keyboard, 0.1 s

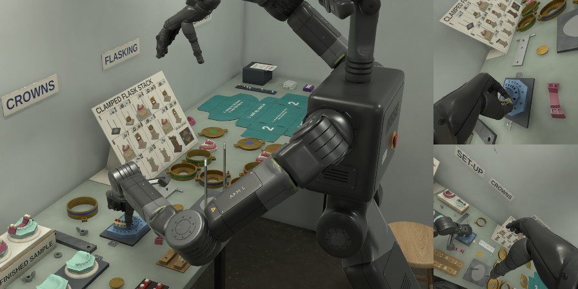R -94 434 1429, 0 100 0, -90 0 45, 96, tips 15 -12 123, 21 106 124, 4 106 125, -13 107 122, -28 104 102. L -250 894 1380, -6 100 1, 25 2 -97, 4, tips 15 -33 124, 16 -58 126, 6 -45 62, -10 -43 56, -22 -42 51. Base. Camera 944, 0 43 90, 100 0 0

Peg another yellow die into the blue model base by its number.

L> a1 f1 l1 x3
